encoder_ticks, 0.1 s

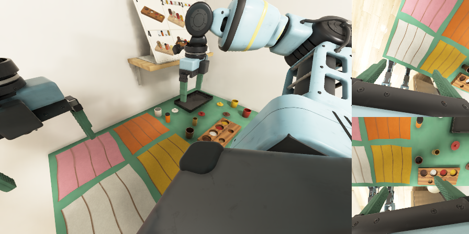R joints 43 114 7 116 120 -97 26, 353 -444 304, 0 0 -100, 0 -100 0, 110. L joints 131 -1 -65 84 99 -115 89, 428 -55 320, 0 0 -100, 0 -100 0, 110. Torso joints 369. Base. Head -56 38. Camera 176 -72 503, 44 -65 -62, -83 -56 0
2534,3343,2124,3367,3412,947,2348,110,3534,2041,1303,3007,3178,740,3065,110,369,0,0,2048,1409,2481

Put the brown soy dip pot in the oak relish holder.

2531,3346,2127,3368,3414,949,2349,110,3533,2044,1304,3010,3178,740,3065,110,369,0,-18,2048,1409,2481
